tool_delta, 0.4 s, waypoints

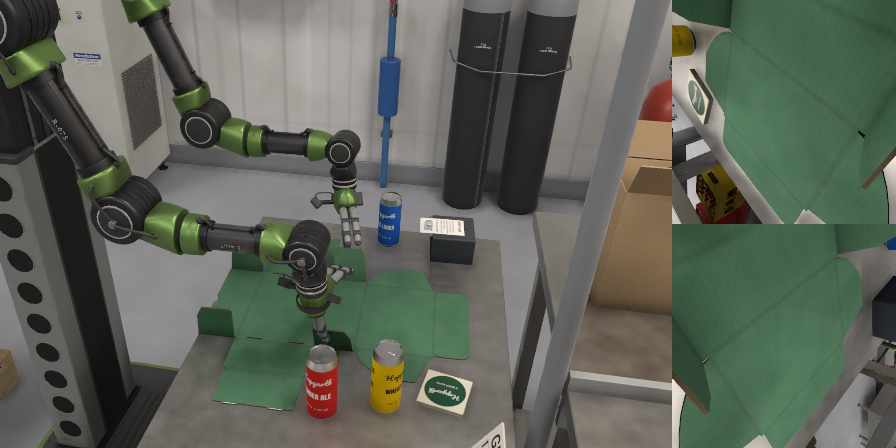R 8 828 1040, 31 70 65, 26 -72 65, 126, tips 0 -76 145, 12 74 147, -12 74 147. L 44 829 1255, 10 70 -71, -5 72 69, 126, tips 0 76 145, 12 -74 147, -12 -74 147. Base. Camera 943, 1 52 85, 100 -1 0

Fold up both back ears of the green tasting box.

R480536538490481562500t500501500i500500500m500500500 L486464538510481438499t500498501 B500500500
